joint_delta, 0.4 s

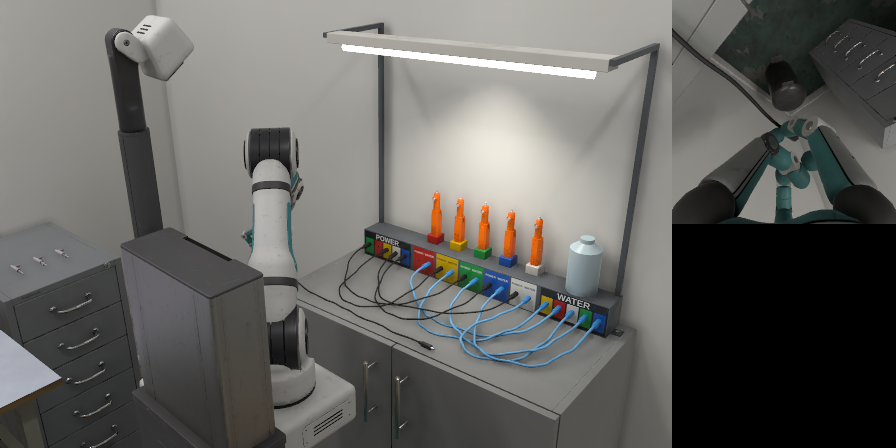R joints -47 31 94 26 40 -61, 449 519 52, 0 41 -91, 0 91 41, 39, tips 0 28 100, 5 0 143, 16 22 108, -16 22 108, -8 -1 143. Torso joints 528. Base. Camera -586 -856 875, 63 67 -39, 72 -70 -3

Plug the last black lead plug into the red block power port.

R473550386416520690500t500500499i486500490m500500501r500500500l513501491 B500500500
